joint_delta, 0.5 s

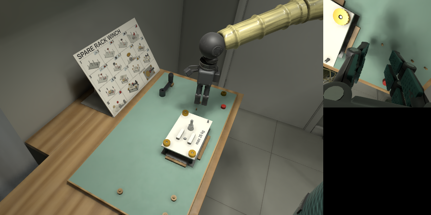R joints 127 45 55 116 -70 -74 31, 655 -187 108, 0 0 -100, 48 -88 0, 42. Torso joints 520. Camera 308 439 701, 49 -54 -69, -73 -69 2

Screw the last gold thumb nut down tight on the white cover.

R478576519510460462007504
